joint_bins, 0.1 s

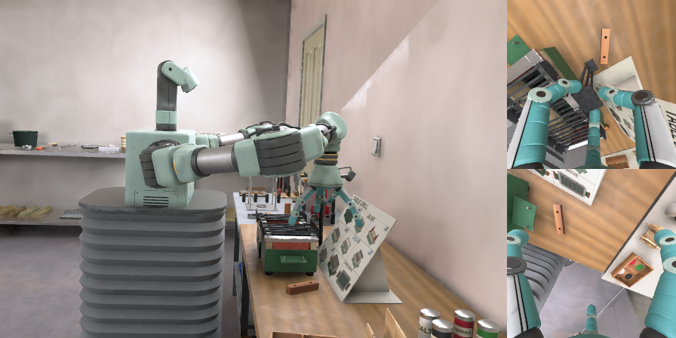R joints 103 45 -88 108 -119 120 -64, 467 -219 250, 0 1 -100, -5 -100 -1, 142, tips 0 -97 137, 84 49 137, -84 48 137. L joints 101 37 -97 76 -118 112 2, 586 259 212, 0 0 -100, 100 0 0, 35, tips 0 20 142, 27 -9 145, -27 -9 145. Torso joints 356. Base. Camera 205 -1334 517, 7 99 -12, 100 -6 4

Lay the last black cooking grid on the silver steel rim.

128 128 128 128 128 128 128 255 128 128 128 128 128 128 128 128 128 129 128 127 126 129 127 118 36 128 128 128 128 128 128 128 128 128 128 128 128 128
